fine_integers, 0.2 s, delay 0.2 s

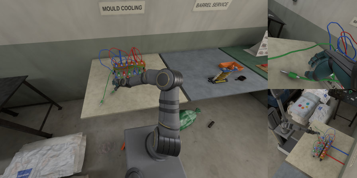R 551 237 71, 13 33 -93, 90 35 25, 21, tips 13 23 104, 20 56 105, 5 56 105. Base. Head -9 52. Camera 13 147 676, 62 -9 -78, -15 -99 0
55096,23731,7097,-16627,-25184,-5502,2127,1251,2254,10447,2006,5633,10536,540,5648,10513,0,0,0,-1489,8991

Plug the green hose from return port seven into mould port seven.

54265,24915,5770,-12918,-27776,-2552,2159,1241,2267,10446,2008,5628,10538,537,5641,10579,25,6,0,-1493,8988
